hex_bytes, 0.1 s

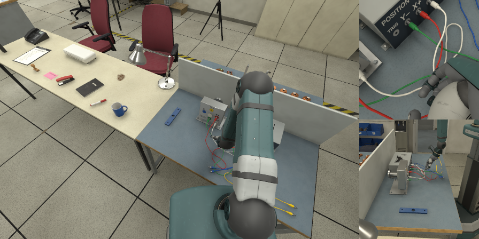R 219 891 503, -48 63 61, 75 65 -9, 13, tips 17 27 106, 17 67 108, 6 43 74. Base. Camera 1010, 0 81 59, 100 0 0

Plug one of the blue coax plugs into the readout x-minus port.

6D784E7B57F6757687DD7800800800800800800800800800800800800
